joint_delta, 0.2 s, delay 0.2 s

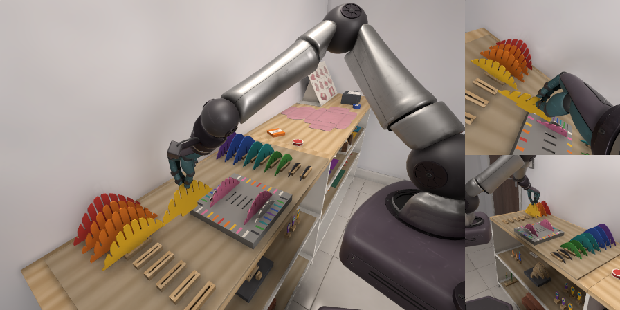R joints 12 52 72 107 -101 56 88, 500 309 173, 6 2 -100, 96 27 7, 0, tips 15 40 124, 23 53 125, 6 52 125, -10 43 56, -22 42 51. Torso joints 663. Base. Camera 14 503 524, 71 -52 -48, -61 -79 -5

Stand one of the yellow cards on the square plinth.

R723460555588519402402500t502516493i499493497m499492496r500500500l500500500
